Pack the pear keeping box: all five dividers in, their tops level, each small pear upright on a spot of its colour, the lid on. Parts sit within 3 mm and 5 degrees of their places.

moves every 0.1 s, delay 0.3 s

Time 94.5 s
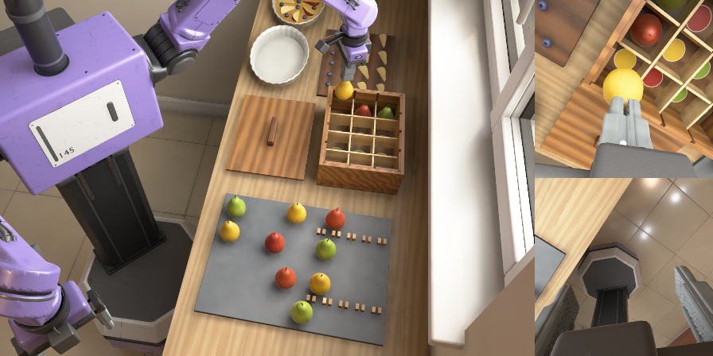C557 R426707315500600500420500440094e366646373 L552760506499600500524500403003e492652480

L501515500
L500525500
L500531500500500500500
L500537501
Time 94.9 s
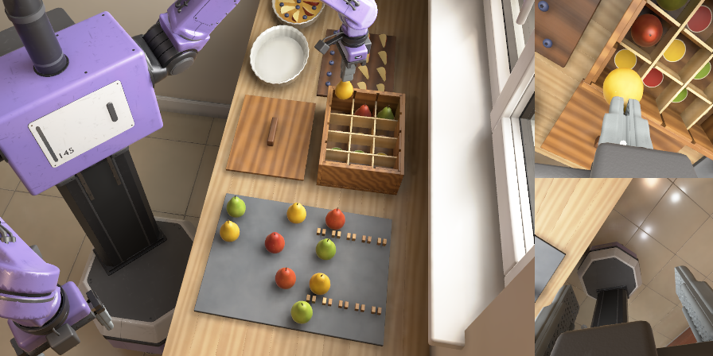C557 R426707315500600500420500440094e366646373 L552760506500600500524500403003e492652480

L500539500
L500539500
L499535500
L499528500
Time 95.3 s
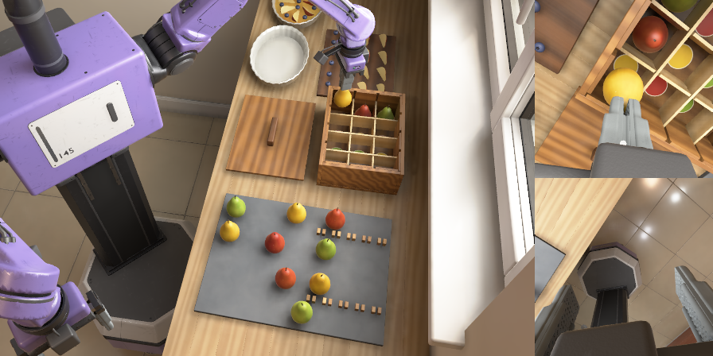C557 R426707315500600500420500440094e366646373 L552770506500600501525500403003e497657481

L500520500
L500511500
hold
hold
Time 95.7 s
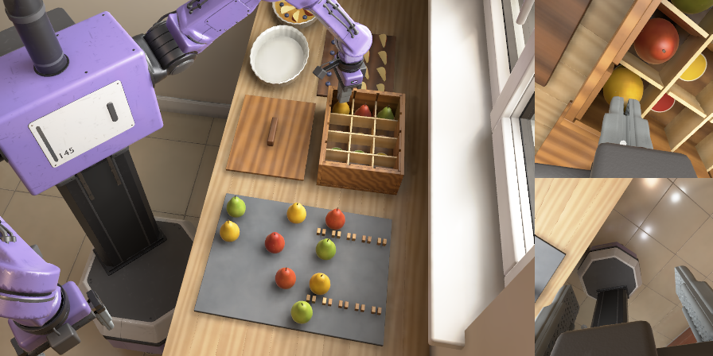C557 R426707315500600500420500440094e366646373 L552783506500600500525500403003e503664484

hold
hold
L499501500500500500520
hold
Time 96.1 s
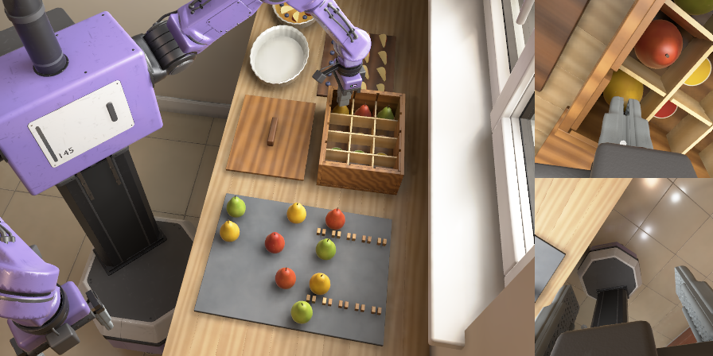C557 R426707315500600500420500440094e366646373 L552785506500600501525500403003e504665484

L500501500
hold
L500497500
L499485500
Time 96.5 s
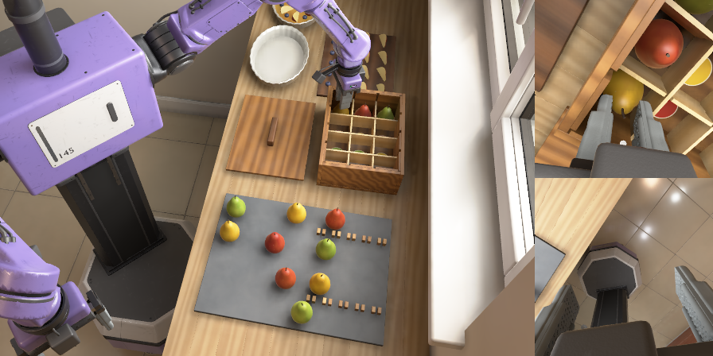C557 R426707315500600500420500440094e366646373 L552785506500600501525500403023e504665484

L499471497
L495463485500501500500
L489463469500504500500
L482473449500512501500
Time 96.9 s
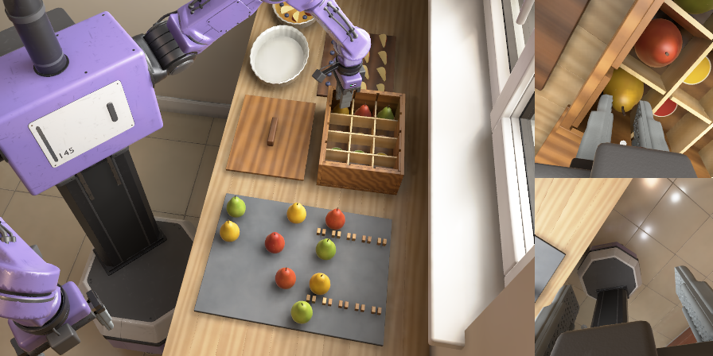C557 R426707315500600500420500440094e366646373 L552783506500600501525500403023e503664484

L477484434500521501500
L474494423500525501500
L472499418500526501500
L471501415500525500500
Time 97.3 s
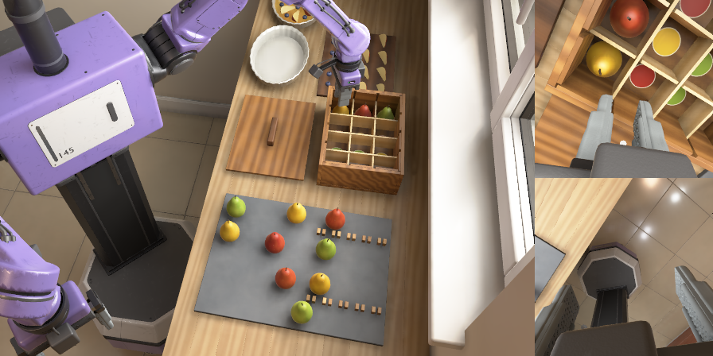C557 R426707315500600500420500440094e366646373 L548771492501600501514501401023e494654475

L471502414499525500500
L470502413499525500500
L470502413499525501500
L470502413500524501500
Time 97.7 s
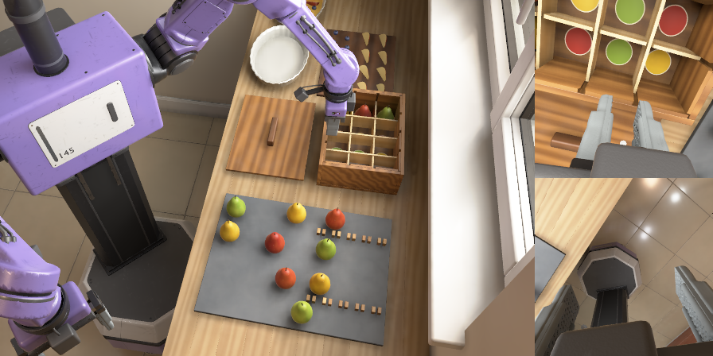C557 R426707315500600500420500440094e366646373 L540771468501600501488501401023e488651466

L471502413500524501500
L471502413499524501500e480508462
L470502413499525501500e481510464
L470502413499526501500
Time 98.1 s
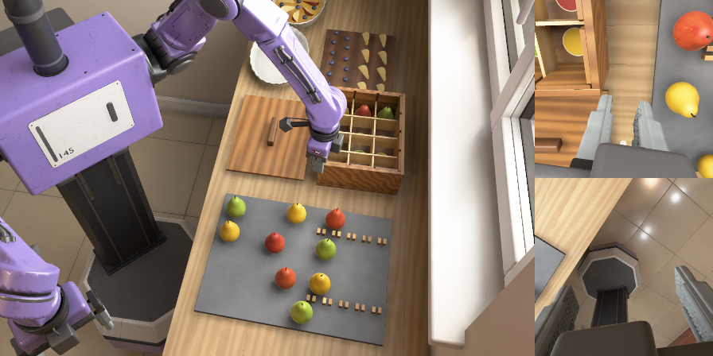C557 R426707315500600500420500440094e366646373 L530772439500600501461501408023e481650454

L470502413499526500500
L472504416499525500500
L473507421499522500500
L477516431499518501500
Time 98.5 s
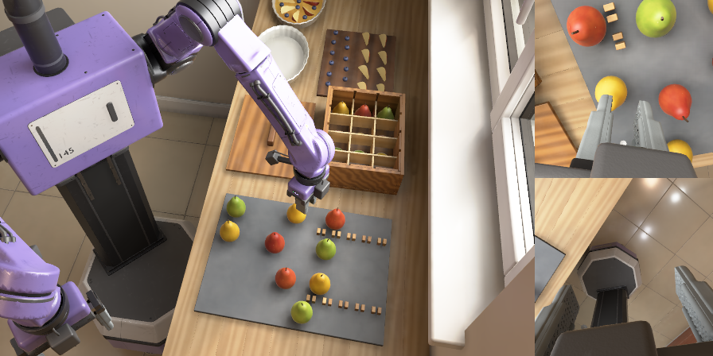C557 R426707315500600500420500440094e366646373 L520772407500600501433501425023e474655438

L481525443499514501500
L488531463499509501500
L494530480
L499521493
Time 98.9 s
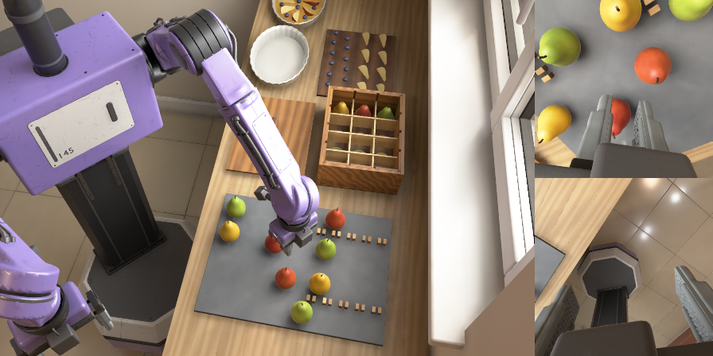C557 R426707314500600500420500440094e366646373 L512776386500600502419501441023e471660430

hold
hold
hold
hold
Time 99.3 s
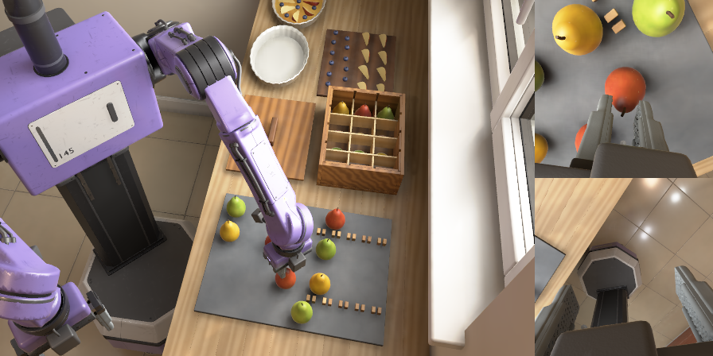C557 R426707314500600500420500440094e366646373 L510784379500600501416500446023e473669424

hold
L500500500500500500483
hold
hold
hold
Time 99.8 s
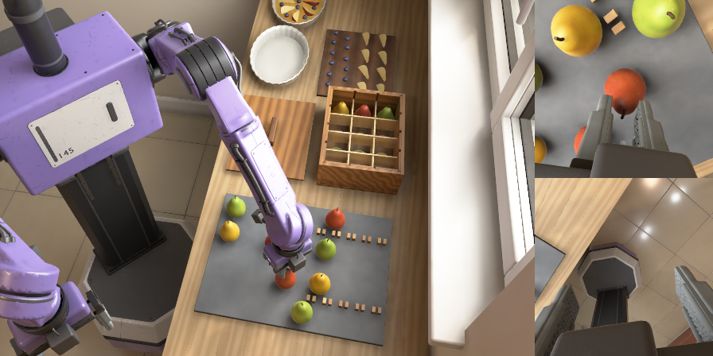C557 R426707314500600500420500440094e366646373 L510785379500600501416500446023e473670424

L500496500
L500489500
L500476500
L500461500
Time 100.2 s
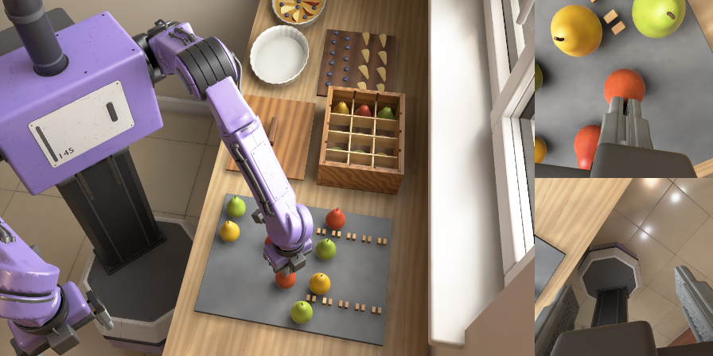C557 R426707315500600500420500440094e366646373 L510785379500600501416500446004e473670424

L500446500
L500436501499500500500
L506438510499498500500e485468524
L517450527500493500500e492472527
